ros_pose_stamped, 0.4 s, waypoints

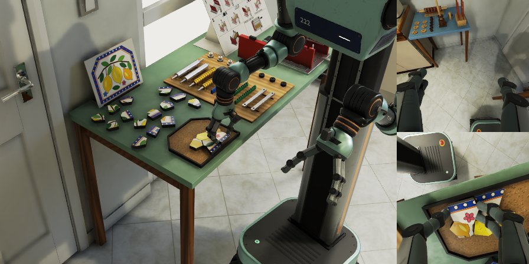R 274 -245 38, 2 0 -100, 100 -7 2, 45, tips 0 -31 145, 12 32 146, -12 30 146. L 470 250 298, 71 1 -70, -6 -100 -8, 126, tips 0 75 145, 12 -74 147, -12 -74 147. Base. Camera 1242 687 1130, -53 -57 -63, -75 67 2
right_pose: {position: {x: 0.2738, y: -0.2447, z: 0.0378}, orientation: {x: 0.730, y: 0.683, z: 0.005, w: 0.007}}
right_gripper: {position: 0.0455}
right_thumb: {thumb_x: 0.0000, thumb_y: -0.0315, thumb_z: 0.1453}
right_index: {index_x: 0.0115, index_y: 0.0320, index_z: 0.1463}
right_middle: {middle_x: -0.0115, middle_y: 0.0302, middle_z: 0.1462}
left_pose: {position: {x: 0.4705, y: 0.2497, z: 0.2983}, orientation: {x: -0.921, y: 0.044, z: -0.385, w: 0.022}}
left_gripper: {position: 0.1261}
left_thumb: {thumb_x: 0.0000, thumb_y: 0.0751, thumb_z: 0.1454}
left_index: {index_x: 0.0115, index_y: -0.0741, index_z: 0.1465}
left_middle: {middle_x: -0.0115, middle_y: -0.0741, middle_z: 0.1465}
base: {forward: 0.0000, left: 0.0000, turn_left: 0.000}

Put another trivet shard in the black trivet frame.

right_pose: {position: {x: 0.2692, y: -0.2447, z: 0.0319}, orientation: {x: 0.726, y: 0.680, z: 0.066, w: 0.075}}
right_gripper: {position: 0.0308}
right_thumb: {thumb_x: 0.0000, thumb_y: -0.0202, thumb_z: 0.1427}
right_index: {index_x: 0.0115, index_y: 0.0232, index_z: 0.1448}
right_middle: {middle_x: -0.0115, middle_y: 0.0218, middle_z: 0.1445}
left_pose: {position: {x: 0.4697, y: 0.2497, z: 0.2987}, orientation: {x: -0.921, y: 0.044, z: -0.386, w: 0.022}}
